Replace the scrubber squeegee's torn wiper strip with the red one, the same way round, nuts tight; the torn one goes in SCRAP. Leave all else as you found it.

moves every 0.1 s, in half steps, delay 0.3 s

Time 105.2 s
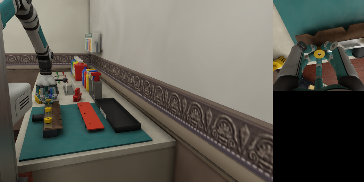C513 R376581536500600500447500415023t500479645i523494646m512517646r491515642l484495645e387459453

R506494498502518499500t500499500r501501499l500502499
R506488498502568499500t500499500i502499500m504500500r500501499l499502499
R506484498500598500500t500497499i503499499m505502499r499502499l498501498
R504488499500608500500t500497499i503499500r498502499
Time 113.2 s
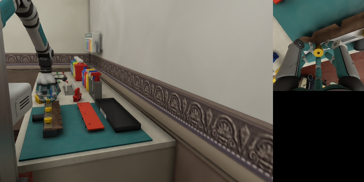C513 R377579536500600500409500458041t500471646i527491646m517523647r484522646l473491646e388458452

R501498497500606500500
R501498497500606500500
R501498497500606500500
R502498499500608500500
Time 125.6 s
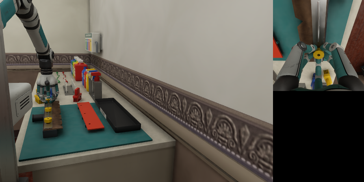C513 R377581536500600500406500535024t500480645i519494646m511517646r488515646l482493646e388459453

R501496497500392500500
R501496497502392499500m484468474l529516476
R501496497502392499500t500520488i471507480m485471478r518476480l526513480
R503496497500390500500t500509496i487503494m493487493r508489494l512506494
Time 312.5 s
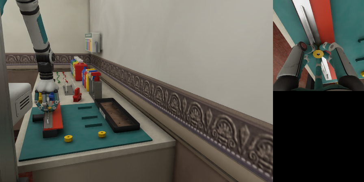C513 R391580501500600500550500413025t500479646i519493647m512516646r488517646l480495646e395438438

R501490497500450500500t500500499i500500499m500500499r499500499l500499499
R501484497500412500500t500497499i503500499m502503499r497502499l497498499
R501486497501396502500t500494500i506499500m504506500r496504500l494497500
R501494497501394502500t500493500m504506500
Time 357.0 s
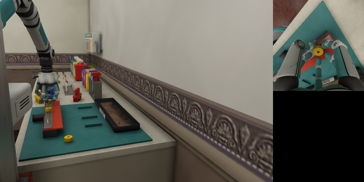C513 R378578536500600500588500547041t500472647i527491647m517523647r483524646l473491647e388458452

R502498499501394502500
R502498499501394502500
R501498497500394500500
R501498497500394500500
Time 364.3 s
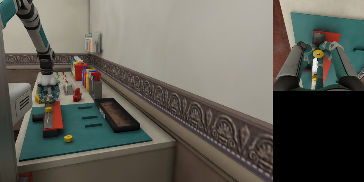C513 R378581536500600500589500455029t500477647i520490646m518512646r493521645l478501646e388459453

Rt500496501m499507502r493501502l495492501
Rm498505501l498495501
Rt500500501i501501501r496499502l501498501
Rr496499501
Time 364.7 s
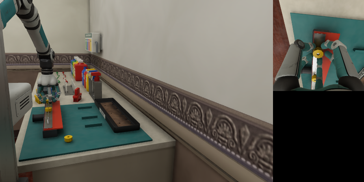C513 R378580536500600500589500454039t500471646i526491646m518520646r487524645l472493646e388459453

Rr495500501
Rr494500501
R502492493
R507466484504496500500r493500501
R516446470511488500500
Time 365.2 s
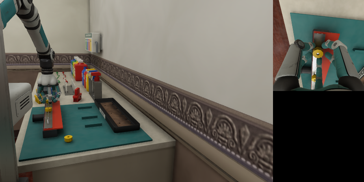C513 R378580536500600500589500454040t500471647i528491647m517523646r486523646l473491647e388459453

R532452449519476499500r497501501
R543474429525466497500r502501500
R551486416528460495500
R557486405529456493500
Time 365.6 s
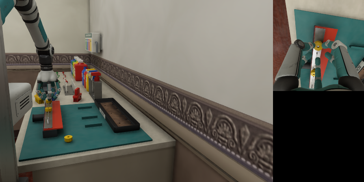C513 R380573532500600505592502460042t500471647i528491647m517523646r480523647l473491647e389452449

R562488396525452488500
R565492391518450485500r501499500
R565496391508448482500
R565498393496450480500
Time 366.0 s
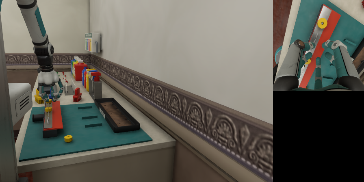C513 R393570512499596528600502495042t500471647i527491647m517523646r482524647l473491647e396431429

R566500395490450480500
R564500395488450481500
R563504398486450482500
R558510406485454484500
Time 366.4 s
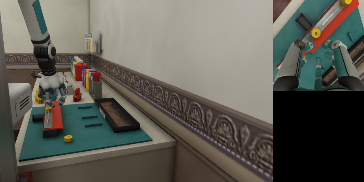C513 R406569489501596529594489532041t500471647i527491647m517523646r483523647l473491647e401423417

R553516415483458489500
R549524423481462495500
R547528428480464497500
R544530431480464497500
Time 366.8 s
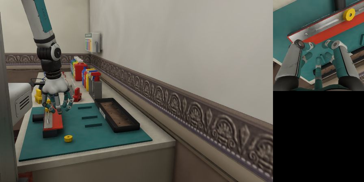C513 R418571469503598521576484563041t500471647i527491647m517523646r483523647l473491647e406420410

R542530432480464499500
R541528435483466500500
R535522446486474501500
R521514466491484499500
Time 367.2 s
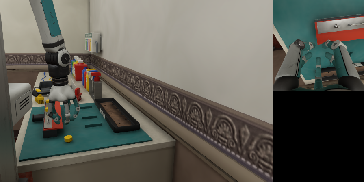C513 R428578454501600507557494582041t500471647i527491647m517523646r483523647l473491647e412422412

R509506486496492500500
hold
hold
hold
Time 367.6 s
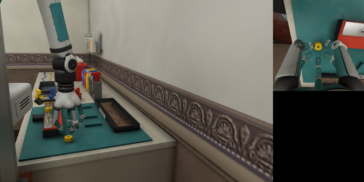C513 R433581446500600500545500589041t500471647i527491647m517523646r483523647l473491647e416423413

hold
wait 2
R497500499
hold
hold
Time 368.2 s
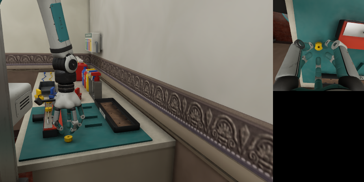C513 R433581446500600500545500589041t500471647i527491647m517523646r483523647l473491647e417424413

hold
R501518497
R501540497
R502548499
R502542499
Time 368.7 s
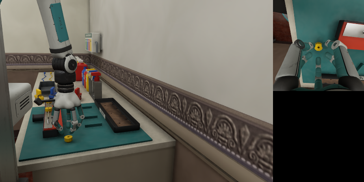C513 R432581446500600500545500589041t500471647i527491647m517523646r483523647l473491647e417424414

R500524500
hold
R499498498
Rt500502500i497501500m499499500r502498500l502500500
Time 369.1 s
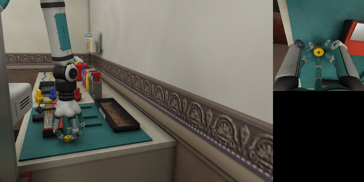C513 R433591446499600500545501589041t500471647i527491647m517523646r483523647l473491647e421430423

Rt500506500i494502500m497497500r504496500l505501500
Rr504496500
Rt500506500i494502500m497496500r504495500l505502500
Rt500506500i494502500m497496500r503495500l505502500
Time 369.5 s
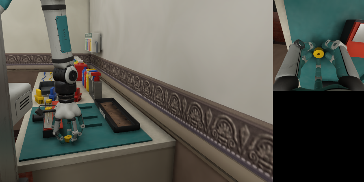C513 R432591446500600500545500589041t500472647i527492647m517523646r483522647l473491647e421430423

Rt500506500i494502500m497496500r503495500l505502500
Rt500501500i497501499m500499500r501498499l501501500
Rt500510494i484505491m492488493r510486491l514505492
Rt500519487i472508480m484478482r518476480l526509482
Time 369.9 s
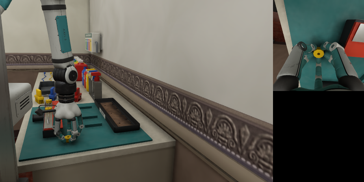C513 R432591446500600500545500589028t500479647i521494648m514519647r487518648l479493647e421430423

Rt500526482i464511471m479471474r522469471l534511473
Rt500524484i465510473m479473476r522470473l533511475
Ri466510474l532511476
Rl531512476
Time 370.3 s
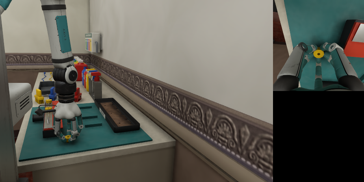C513 R432591446500600500545500589024t500481646i519495647m513517646r488517647l481493646e421430423

Ri466509474
hold
R501492497
R500458500499498498500
R498424501499492498500
R489420504502466499500
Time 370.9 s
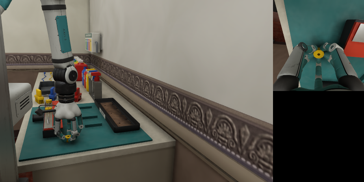C513 R433591446500600500545500589024t500482646i519495646m513517645r488517647l482493645e421430422

R482438509501438502500
R477456518500418500500
R474466521502404499500
R469474521502398499500m479474477l531513477
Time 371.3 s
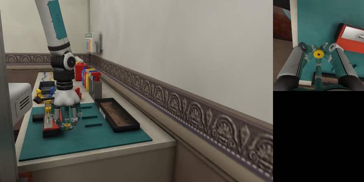C513 R430576447500600500522500598024t500482646i519495646m513517645r488517647l482493645e413421409

R469478521501398497500
R472484522503398497500
R472490522504398499500
R471496520505398496500
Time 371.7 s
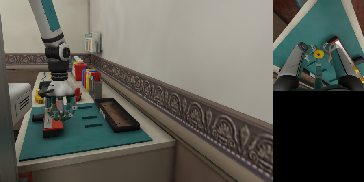C513 R424570452501600502452499588024t500482646i519495646m513517646r488517647l481494645e408418404

R471498520505398496500
R471500520504398494500
R473502519504398494500t500523485i465508474m478474476l530513477
R471504520500398494500
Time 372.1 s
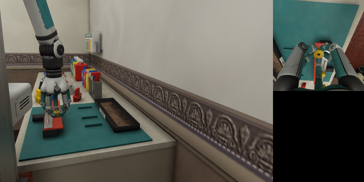C513 R418569457501600505405500531024t500482645i519495646m513517646r488517647l481494645e405418404

R471506520498398494500
R471510520494398496500
R474512521492400497500
R473514519491404499500
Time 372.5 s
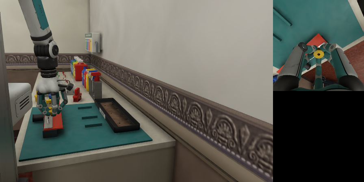C513 R412570461501600506410504457024t500482646i519495646m513517645r488517647l481494645e403419407

R477512518494412500500
R485508512496442501500
R493504505498472501500m477475477r522470473
hold
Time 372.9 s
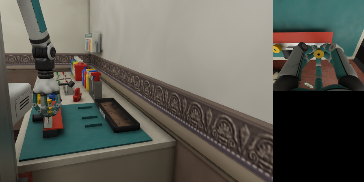C513 R406573465500600501452501412024t500482646i519495646m513517645r488517647l481494645e402421413

R501498497500498500500
hold
R501498497
R501500497
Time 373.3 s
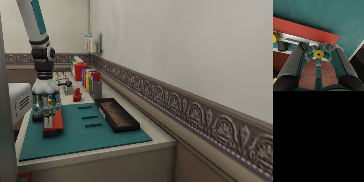C513 R405574466500600500471500404024t500482646i519495646m513517646r488517647l481494645e401423416

R502506499
R503512501
R503516501
R502514499
R501508497t500523486i465507474m477475476r523470472l530514477
hold
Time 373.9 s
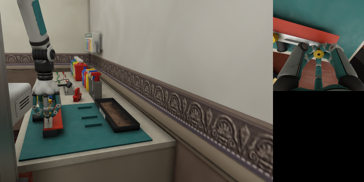C513 R405576467500600500470500404024t500482646i519495646m513517646r488517647l481494645e401424418

hold
hold
R501508497
R501514497500506500500
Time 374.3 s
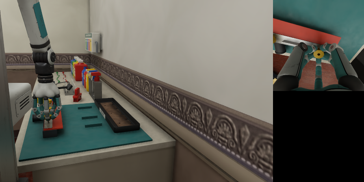C513 R405577466500600500470500404024t500482646i519495646m513517645r488517647l481494646e401424419

R502510499500542500500
R501502497500582500500
R501500497500604500500
R501500497500608500500
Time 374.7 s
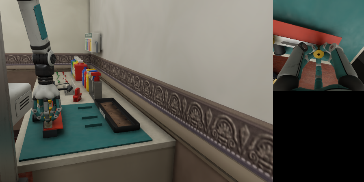C513 R405579467500600500466500406024t500482646i518495646m513517645r488517647l481494646e401425421

R499500498500606500500
R499500498500606500500
R499498498500606500500
R499498498500606500500
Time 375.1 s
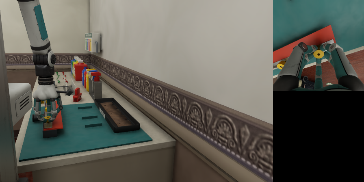C513 R405579466500600500407500463024t500481646i519494646m513517645r489517647l481494646e402426421

R499500498500606500500i466508474m476476476r522470472
R499498498500608500500
R499498498500608500500
R500500500500606500500
